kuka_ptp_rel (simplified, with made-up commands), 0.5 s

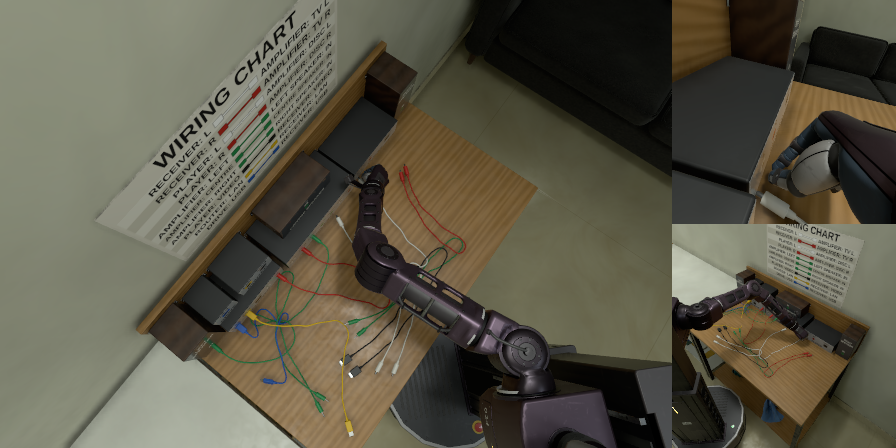R joints 88 37 137 74 -21 2 -37, 262 -696 39, 30 -40 -87, -79 -61 0, 0, tips 12 34 104, 14 44 106, 6 37 58, -8 35 51, -18 34 47. Torso joints 642. Base. Camera 410 -252 1240, -3 -24 -97, -99 14 0

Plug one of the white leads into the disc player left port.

PTP_REL {A1 1.65, A2 -0.52, A3 -3.09, A4 5.38, A5 -1.57, A6 -8.47, A7 -1.75}
GRIP(13.7)
SET_thumb({thumb_x -0.2, thumb_y -10.7, thumb_z 0.0})
SET_index({index_x -0.5, index_y 12.0, index_z -0.6})
SET_middle({middle_x 0.0, middle_y -1.0, middle_z 3.3})
SET_ring({ring_x 0.0, ring_y -1.0, ring_z 3.2})
SET_little({little_x -0.1, little_y -1.0, little_z 2.9})
